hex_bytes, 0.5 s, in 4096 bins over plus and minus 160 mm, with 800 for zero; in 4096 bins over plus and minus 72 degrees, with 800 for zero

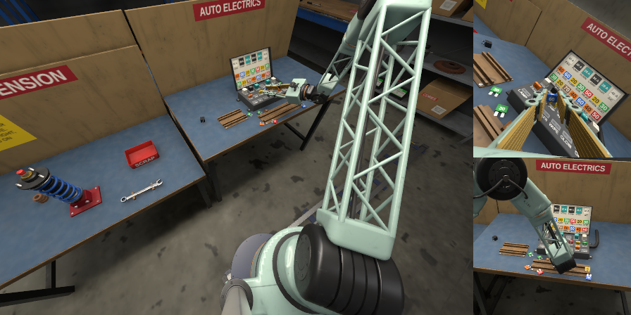R 207 604 966, -72 33 61, 45 -46 77, 28. Base. Camera 1585, 0 82 57, 100 0 0

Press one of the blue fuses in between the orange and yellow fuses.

7F9747AF065B8A5AF2E64800800800
